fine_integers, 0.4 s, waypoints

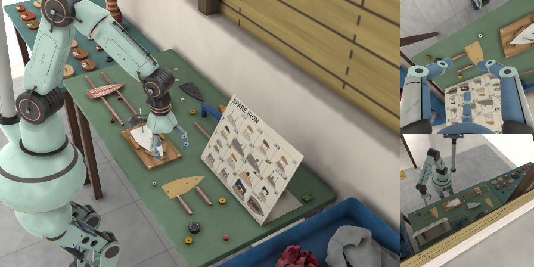R 230 -355 232, 1 0 -100, 88 47 1, 77, tips 0 -40 147, 26 15 147, -60 35 147. Base. Camera -374 -1370 1246, 46 62 -63, 80 -60 0
22986,-35525,23172,16115,26906,42,7680,0,-3961,14659,2615,1530,14668,-6002,3464,14667,0,0,0

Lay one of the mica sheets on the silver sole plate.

26274,-33872,19795,22395,21927,132,7684,0,-3922,14658,2580,1519,14659,-6009,3470,14659,-1,0,0
